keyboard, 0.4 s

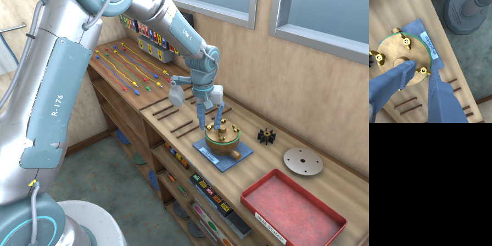R 23 553 653, 0 100 0, -99 0 17, 30. Base. Camera 676, -5 64 77, 100 8 0

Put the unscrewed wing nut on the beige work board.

> r9 x6
